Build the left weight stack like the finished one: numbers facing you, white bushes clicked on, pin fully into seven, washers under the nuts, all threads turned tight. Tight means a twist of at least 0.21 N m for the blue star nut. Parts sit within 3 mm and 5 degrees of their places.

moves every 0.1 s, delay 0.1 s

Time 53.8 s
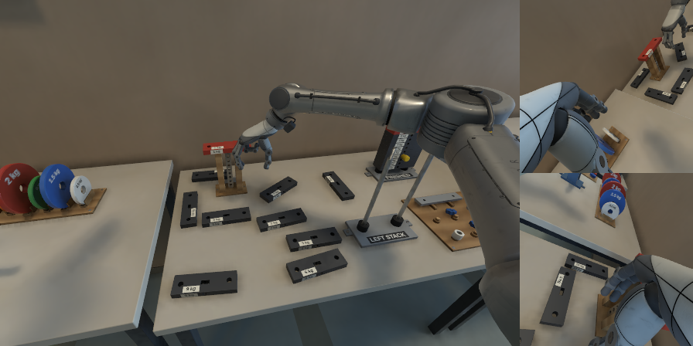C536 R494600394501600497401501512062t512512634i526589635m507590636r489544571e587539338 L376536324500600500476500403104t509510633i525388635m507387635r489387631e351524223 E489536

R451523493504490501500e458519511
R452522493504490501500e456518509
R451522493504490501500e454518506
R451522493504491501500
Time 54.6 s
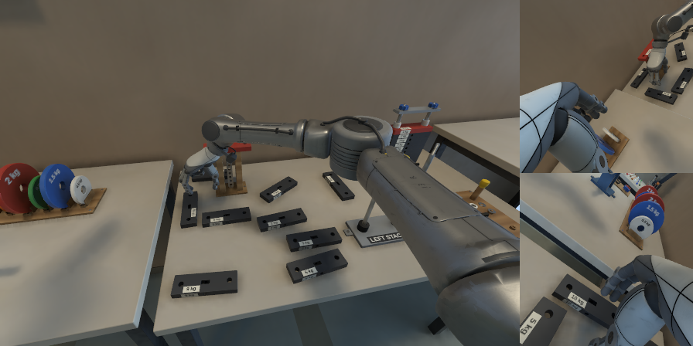C536 R450621390499600507401500484062t512512634i526589635m507590636r489544571e545556342 L376536324500600500476500403104t509510633i525388635m507387635r489387631e351524223 E489536

R470514495502496500500
R480508497
R491504498501499501500
hold
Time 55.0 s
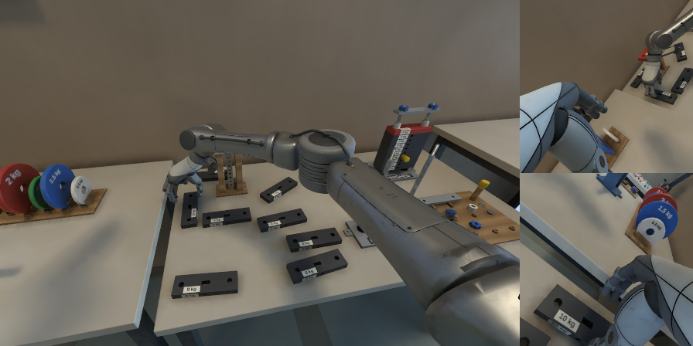C536 R440626389499600508402501480062t512512634i526589635m507590636r489544571e534559340 L376536324500600500476500403104t509510633i525388635m507387635r489387631e351524223 E489536

hold
hold
hold
hold
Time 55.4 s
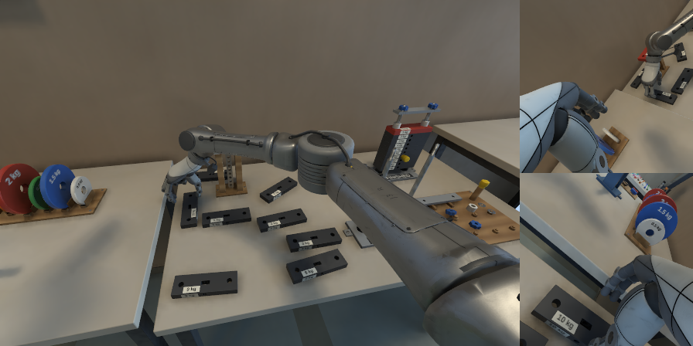C536 R440626389498600509402500480062t512512634i526589635m507590636r489544571e533560340 L376536324500600500476500403104t509510633i525388635m507387635r489387631e351524223 E489536

R502498499
hold
hold
hold
R503506498t500502500i500498500m500498500
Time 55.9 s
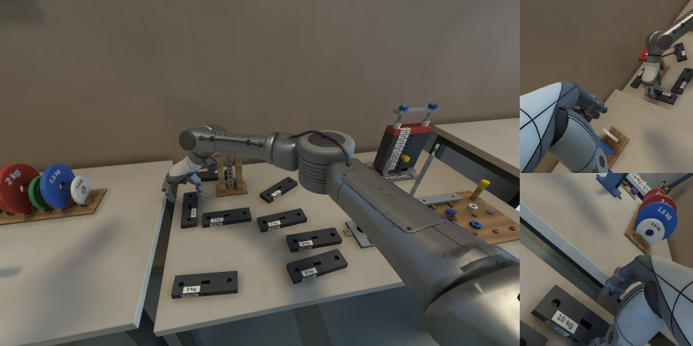C536 R440626389498600509402500480062t512512634i526589635m507590636r489544571e534560340 L376536324500600500476500403104t509510633i525388635m507387635r489387631e351524223 E489536

R503514498t500504500
R503522499t501517498i499491499m500491498r500500498
R503525499t500501500i500499500m500498500r500499500
R502523498r500500501
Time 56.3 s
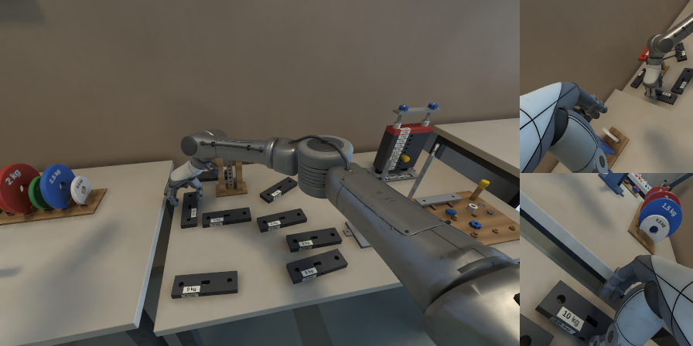C536 R441633389498600509402500480046t514522634i525583635m507584635r489544570e533565339 L376536324500600500476500403104t509510633i525388635m507387635r489387631e351524223 E489536

R502518498r500500501
R502508499i500501500
hold
R501499498
